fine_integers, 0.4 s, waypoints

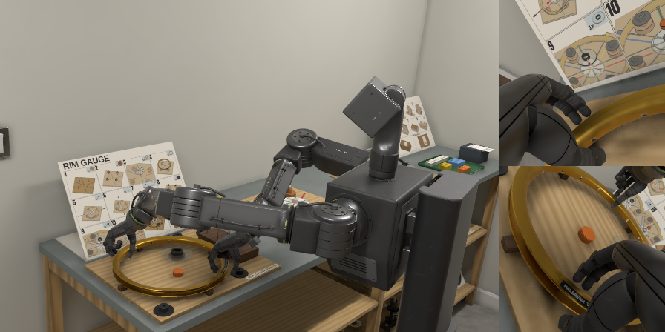R 424 96 42, 0 0 -100, 93 37 0, 37, tips 13 15 104, 20 64 105, 6 64 105, -8 33 55, -18 33 50. L 706 211 42, 0 0 -100, -93 -38 0, 37, tips 13 -15 105, 20 -64 106, 5 -64 105, -8 -33 56, -18 -33 49. Base. Camera -352 1194 787, 52 -80 -31, -82 -56 7
42419,9571,4194,17639,25981,11,3694,1254,1451,10424,2030,6389,10533,554,6422,10530,-802,3348,5536,-1778,3297,4988,70554,21139,4167,-26062,17542,88,3663,1302,-1489,10464,2012,-6402,10583,506,-6420,10541,-803,-3350,5585,-1750,-3289,4949,0,0,0

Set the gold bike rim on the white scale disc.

42427,9626,4229,17640,25981,14,2142,1261,2163,10428,2031,5480,10535,553,5514,10532,-803,3347,5540,-1762,3306,4990,70563,21169,4189,-26064,17541,89,1838,1309,-2303,10468,2015,-5131,10589,504,-5512,10543,-805,-3349,5588,-1732,-3290,4960,-8,-14,0
